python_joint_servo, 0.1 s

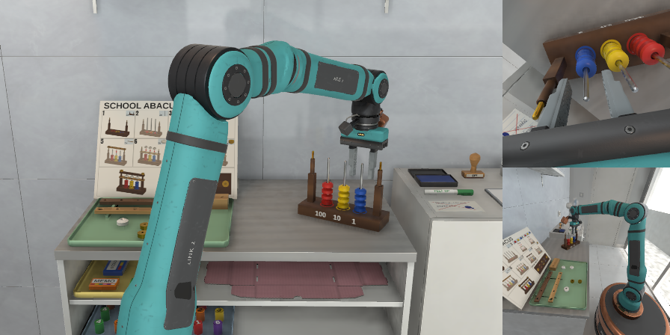R joints 24 14 89 0 77 -9, 731 -303 139, 0 0 -100, 26 96 0, 38. Camera -659 -412 599, 91 27 -31, 28 -96 0
arm.servo_j([0.426, 0.245, 1.554, 0.003, 1.341, -0.160])
arm.gripper.move(0.038)

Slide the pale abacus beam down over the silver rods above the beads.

arm.servo_j([0.424, 0.234, 1.456, 0.004, 1.451, -0.150])
